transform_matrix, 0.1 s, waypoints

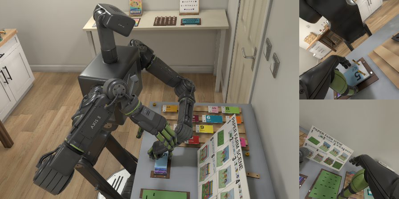R 302 -308 420, 0 0 -100, 100 0 0, 96, tips 15 -12 123, 21 106 124, 4 106 125, -13 107 122, -28 104 102. L 239 -75 27, -1 -2 -100, 99 15 -1, 65, tips 15 -6 125, 24 -87 125, 7 -87 126, -10 -41 62, -22 -40 56. Base. Camera 506 -874 1069, -27 73 -63, 95 30 -7
right matrix: 0.000 1.000 -0.002 0.302 1.000 0.000 0.000 -0.308 0.000 -0.002 -1.000 0.420; gripper: 0.096; thumb: 0.015 -0.012 0.123; index: 0.021 0.106 0.124; middle: 0.004 0.106 0.125; ring: -0.013 0.107 0.122; little: -0.028 0.104 0.102
left matrix: -0.148 0.989 -0.010 0.239 0.989 0.148 -0.018 -0.075 -0.016 -0.012 -1.000 0.027; gripper: 0.065; thumb: 0.015 -0.006 0.125; index: 0.024 -0.087 0.125; middle: 0.007 -0.087 0.126; ring: -0.010 -0.041 0.062; little: -0.022 -0.040 0.056
base: 0.000 0.000 0.000

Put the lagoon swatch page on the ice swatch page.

right matrix: 0.000 1.000 -0.001 0.302 1.000 0.000 -0.001 -0.309 -0.001 -0.001 -1.000 0.420
left matrix: -0.158 0.987 -0.010 0.239 0.987 0.158 -0.016 -0.074 -0.015 -0.013 -1.000 0.058; gripper: 0.066; middle: 0.006 -0.087 0.126; ring: -0.010 -0.041 0.065; little: -0.021 -0.040 0.058
